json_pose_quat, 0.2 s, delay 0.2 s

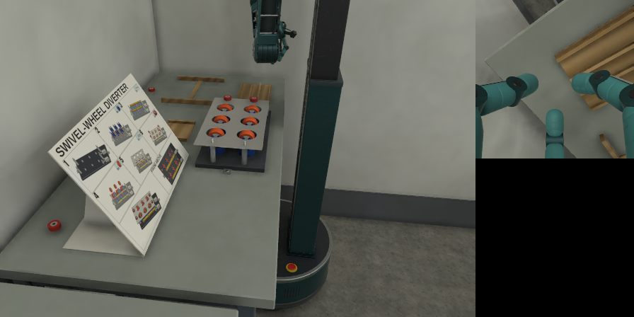R 70 -299 126, 0 -1 -100, 89 46 -1, 37, tips 0 -27 152, 23 14 152, -23 13 152. Base. Camera 8 1272 632, 11 -83 -55, -99 -14 1
{"arm": {"position": [0.070, -0.299, 0.126], "rotation": [0.000, 0.519, 0.855, -0.004], "gripper": 0.037, "thumb": [0.000, -0.027, 0.152], "index": [0.023, 0.014, 0.152], "middle": [-0.023, 0.013, 0.152]}, "base": [0.000, 0.000, 0.000]}

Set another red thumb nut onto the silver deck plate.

{"arm": {"position": [0.068, -0.299, 0.126], "rotation": [0.002, 0.519, 0.855, -0.003], "index": [0.023, 0.014, 0.151]}, "base": [0.017, 0.000, 0.041]}
